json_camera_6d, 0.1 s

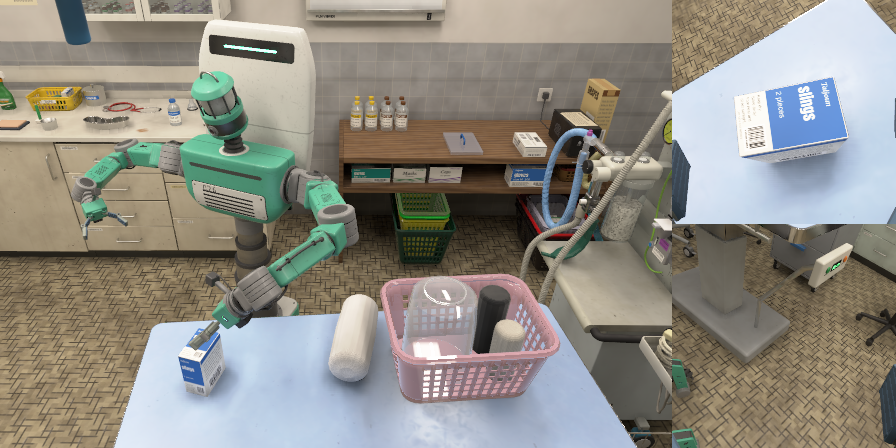R -792 25 1755, 58 69 -44, -79 33 -52, 116. L -308 244 1215, -67 49 56, 29 -52 80, 115. Base. Camera 1908, 0 -84 -54
{"right": {"position": [-0.792, 0.025, 1.755], "rotation": [0.209, -0.645, -0.735, -0.787, 0.335, -0.518], "gripper": 0.116}, "left": {"position": [-0.308, 0.244, 1.215], "rotation": [-0.685, -0.699, -0.205, 0.291, -0.520, 0.803], "gripper": 0.115}, "base": [0.000, 0.000, 0.000]}

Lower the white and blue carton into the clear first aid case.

{"right": {"position": [-0.792, 0.025, 1.755], "rotation": [0.210, -0.645, -0.735, -0.787, 0.334, -0.518], "gripper": 0.116}, "left": {"position": [-0.316, 0.254, 1.224], "rotation": [-0.727, -0.665, -0.170, 0.291, -0.522, 0.802], "gripper": 0.115}, "base": [0.000, 0.000, 0.000]}
